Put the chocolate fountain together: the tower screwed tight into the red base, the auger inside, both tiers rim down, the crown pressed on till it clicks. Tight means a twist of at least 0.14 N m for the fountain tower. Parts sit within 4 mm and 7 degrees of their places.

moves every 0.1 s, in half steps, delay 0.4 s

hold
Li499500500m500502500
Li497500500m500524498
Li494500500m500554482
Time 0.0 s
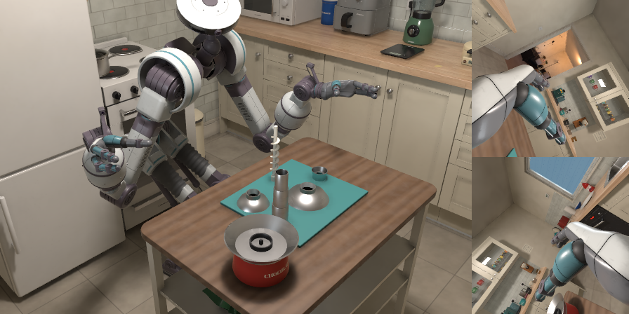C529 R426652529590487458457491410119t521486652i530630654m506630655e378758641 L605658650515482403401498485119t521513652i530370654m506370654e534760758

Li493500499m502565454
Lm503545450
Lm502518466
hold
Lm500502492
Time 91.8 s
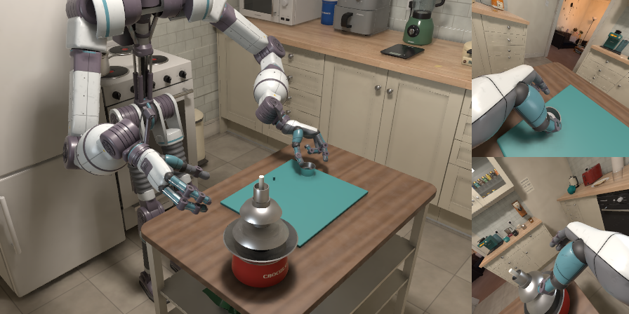C529 R475658491588547504504500400100t521497653i530618655m506618655e366690596 L568713625519567428403500475050t521490654i521395655m509445593e534658770

L479494522
L465496537
L458498544e492482535
L461504539e495482530
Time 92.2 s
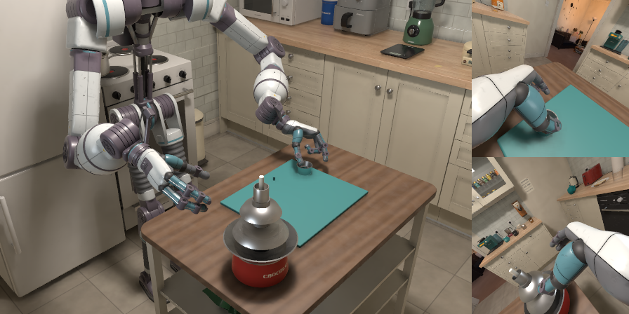C529 R475658491588547504504501400100t521497653i530618655m506618655e366690596 L567713626519567428403500475050t521490654i521395655m509445593e534657770

L474506526
L487506513
hold
hold
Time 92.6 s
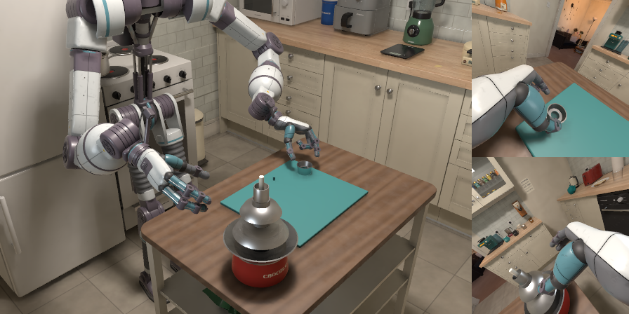C529 R475658491588547504504500400100t521497653i530618655m506618655e366689596 L559713634519567428403500475050t521490654i521395655m509445593e532654777

L500502500
hold
hold
L501508491t500498500i500501500
L506520480t500496500i500503500
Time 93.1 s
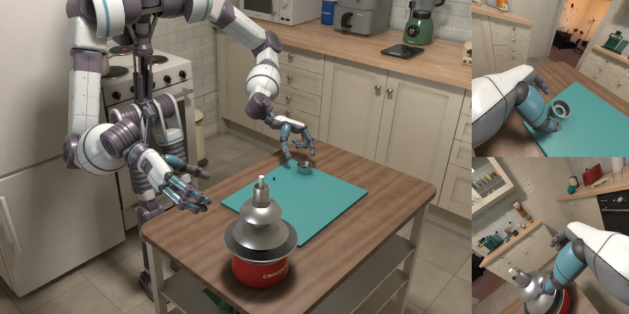C529 R475658491588547504504501400100t521497653i530618655m506618655e366689596 L557713636519567428403500475050t521490654i521395655m509445593e531654779

L509532468
L510538459t500497500i500503500
L509532463t500497500i500503500e492532464
L506524475t500497500i500504500e497520475
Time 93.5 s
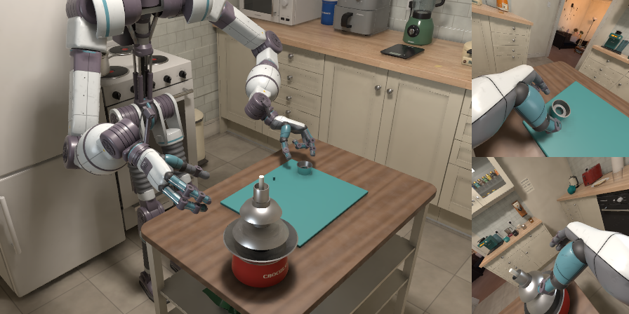C529 R475658491588547504504500400100t521497653i530618655m506618655e366690596 L557715635519567428403500475049t521489654i521395655m509445593e531656777

L503512488t500497500i500504500
Lt500496500i500504500
Li500505500
Lt500496500i500506500
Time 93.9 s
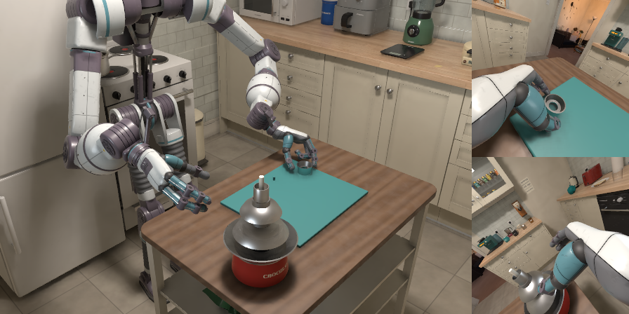C529 R475658491588547504504501400100t521497653i530618655m506618655e366690596 L560722627519567428403500475043t521485654i521399655m509445593e529663770

Lt500496500i501506500
Lt500496500i501507500
Lt500495500i501507500
Lt500495500i501507500
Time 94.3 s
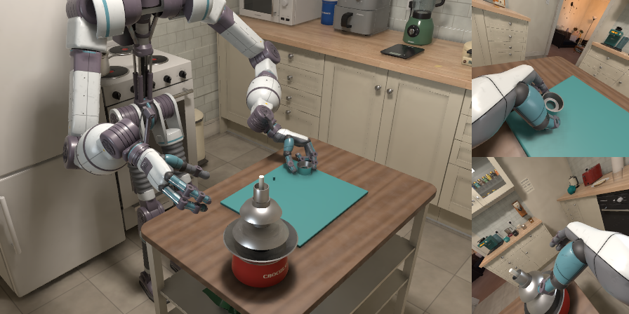C529 R475658491588547504504500400100t521497653i530618655m506618655e366690596 L560723626519567428403500475036t521481654i521405655m509445593e529663769

Lt500497499i500504499
Lt500492498i501509498m500501497
Lt501486497i502514496m500501496
Lt501485498i502514497m500501496
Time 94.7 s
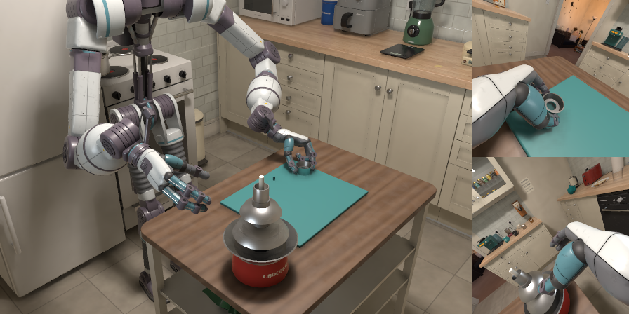C529 R475658491588547504504501400100t521497653i530618655m506618655e366690596 L560723626519567428403500475029t522478654i522412655m509445593e529663769

L500496500t501484498i502515497m500500496
L499478497m500500496
L498458492m500500496
L488440466500504500500m500500496e517494480
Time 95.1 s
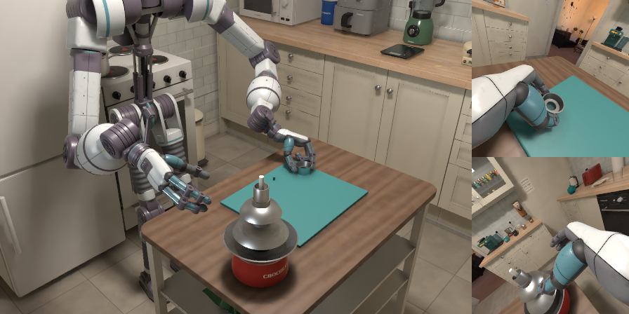C529 R475658491588547504504501400100t521497653i530618655m506618655e366690596 L560723626519567428403500475026t521477653i523414655m509446590e529663769

L478432438500508500500e520504458
L470430412502512501500m500500496e516518437
L465438399502514501500e513528420
L463440394500514500500e511528412
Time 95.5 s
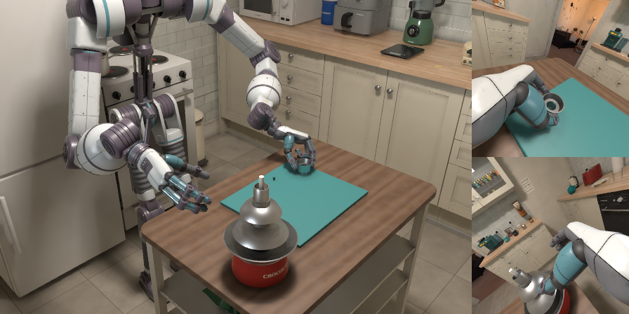C529 R475658491588547504504500400100t521497653i530618655m506618655e366690596 L559717625519567428403500475026t521476653i523413655m509446585e530662768

L463440394500514500500m500499498e510524407
L463436394499514502500e509518404
L462440395499514502500e508514401
L463440394500514500500e508510398
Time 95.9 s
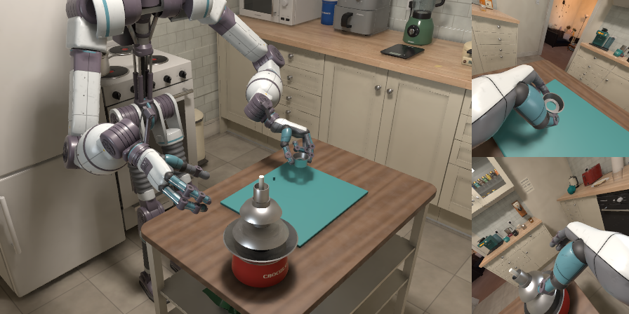C529 R475659491588547504504501400100t521497653i530618655m506618655e366690596 L552703605512567427401500484026t521476653i523413655m509446580e533667752

L463440394500514500500e507506396
L463438394498514499500e505500394
L462440395500514500500e503494395
L462436395499514502500e501488394
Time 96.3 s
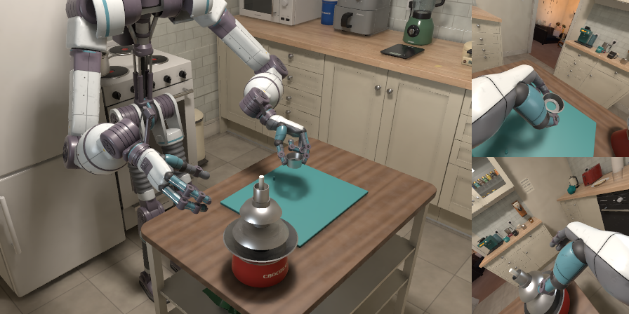C529 R475658491588547504504500400100t521497653i530618655m506618655e366689596 L544689582504567426400500494027t521476653i523413655m509445579e535671730

L462438395499514502500e498482395
L462442395500514500500e496480395
L463438394498514499500t503485498m500499500e493474396
L463440394498514499500e490468396
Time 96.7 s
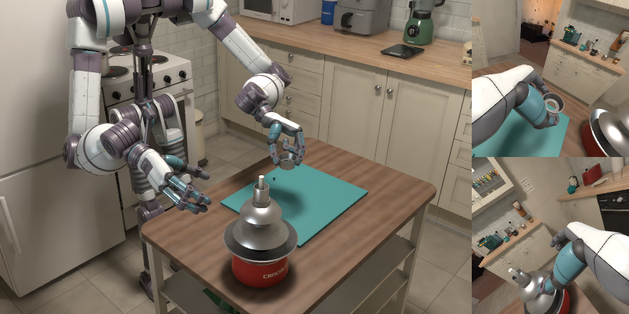C529 R475658491588547504504500400100t521497653i530618655m506618655e366689596 L535676559497567426400500504027t521476653i523413655m509445579e536669706

L465440395500514500500e488464400
L464440396500514500500e485458400
L464440396497514501500e481456403
L465442399497514501500e480454409
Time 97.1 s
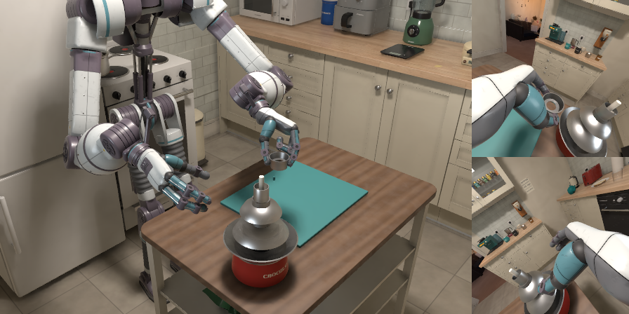C529 R475658491588547504504501400100t521497653i530618655m506618655e366690596 L527663536489567426401500515027t522476653i523413655m509444579e534664683

L468452409500512500500e479456418
L477476436500508500500e480470445
L488502464
L497510486497502501500
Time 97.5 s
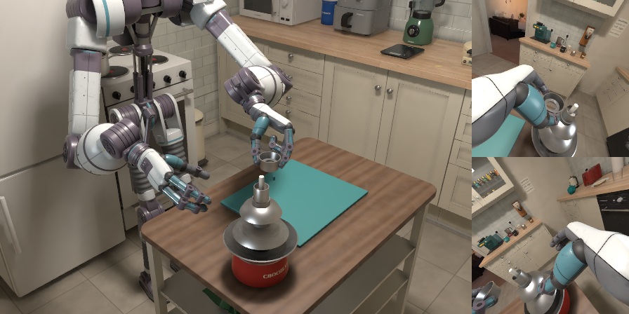C529 R475658491588547504504500400100t521497653i530618655m506618655e366690596 L518650513481567428403500525027t522476653i522413655m509444579e530654661

Lt500487498i501513497
Lt500492499i501509499
Lt500493499i501507499
L500504500t500491498i501510498
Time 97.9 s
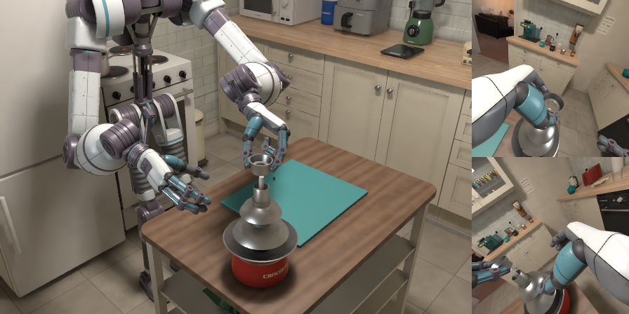C529 R475659491588547504504501400100t521497653i530618655m506618655e366689596 L513646500477567430405500530027t523476653i522413655m509444579e527650653

L501518498499500497500
L503534499499500494500t501490499
L502542501t501487498i502513497
L502536501t501485498i502515497
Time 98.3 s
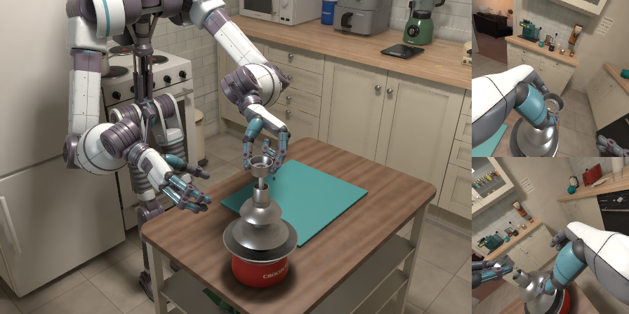C529 R475658491588547504504500400100t521497653i530618655m506618655e366689596 L514646501477567429405500531028t522476653i522412655m509444579e527650653

L500520500t501483497i502516496e501506506
L500508500t502480497i503518496
Lt502478496i503520495
Li503521494
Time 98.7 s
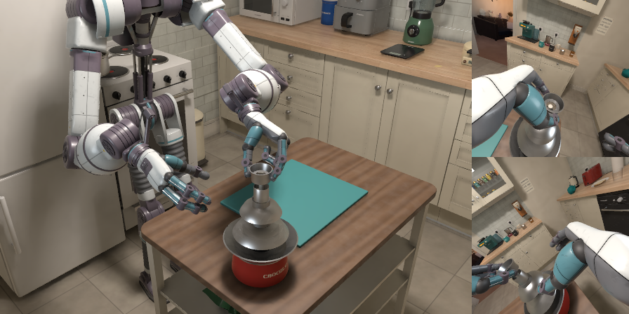C529 R475658491588547504504501400100t521497653i530618655m506618655e366689596 L514653500478567429405502531027t522477653i522413655m509444579e525654655

hold
hold
L498502499
L498508499499500502500
